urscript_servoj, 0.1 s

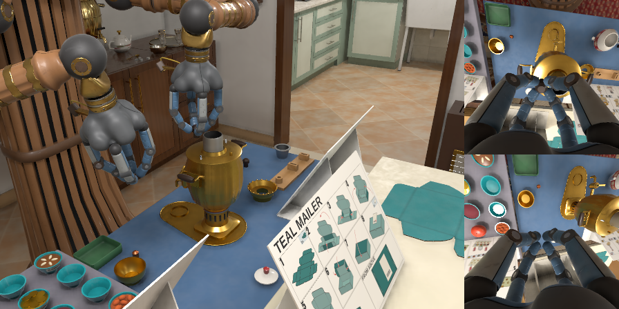R joints 64 71 -77 108 87 -98 -3, 642 -317 1040, 0 26 -97, 72 67 18, 13, tips 0 -16 179, 17 0 179, 0 17 179, -16 0 179. L joints 18 83 -84 97 88 -97 40, 626 -61 1053, -7 -2 -100, -78 63 5, 20, tips 0 20 178, 20 0 178, 0 -20 178, -20 0 178. Torso joints 357. Base. Camera 1306 -900 1504, -50 74 -45, 83 55 -2
servoj([1.1169, 1.2356, -1.3398, 1.8771, 1.5103, -1.7087, -0.0492]) # right
rq_move(238) # right
set_thumb([0.000, -0.016, 0.179]) # right
set_index([0.017, 0.000, 0.179]) # right
set_middle([0.000, 0.017, 0.179]) # right
set_ring([-0.016, 0.000, 0.179]) # right
servoj([0.3155, 1.4548, -1.4604, 1.6934, 1.5385, -1.6898, 0.6975]) # left
rq_move(228) # left
set_thumb([0.000, 0.020, 0.178]) # left
set_index([0.020, 0.000, 0.178]) # left
set_middle([0.000, -0.020, 0.178]) # left
set_ring([-0.020, 0.000, 0.178]) # left
set_torso([0.357])
set_base([0.000, 0.000, 0.0000])

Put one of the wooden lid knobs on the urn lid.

servoj([1.1170, 1.2360, -1.3387, 1.8789, 1.5114, -1.7089, -0.0477]) # right
set_thumb([0.000, -0.016, 0.180]) # right
set_middle([0.000, 0.016, 0.179]) # right
servoj([0.2943, 1.4407, -1.4763, 1.6457, 1.5083, -1.6600, 0.6677]) # left
rq_move(247) # left
set_thumb([0.000, 0.008, 0.172]) # left
set_index([0.004, 0.000, 0.169]) # left
set_middle([0.000, -0.003, 0.169]) # left
set_ring([-0.003, 0.000, 0.169]) # left
set_base([0.000, 0.000, -0.0001])
